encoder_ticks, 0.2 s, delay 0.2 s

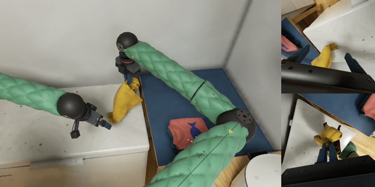R joints 80 54 -74 103 -95 99 -89, 784 -323 255, 0 0 -100, -68 -73 0, 7. L joints 93 16 -99 121 -117 71 -100, 591 -190 200, 33 -28 -90, 52 85 -8, 110. Torso joints 749. Camera 48 -334 945, 69 -5 -73, -4 -100 3
2956,2664,1207,3223,971,3170,1034,7,3102,2234,921,3425,717,2859,912,110,749

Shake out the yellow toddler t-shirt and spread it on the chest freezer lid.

3000,2642,1234,3209,1006,3228,1047,5,3103,2323,918,3482,576,2754,818,110,758
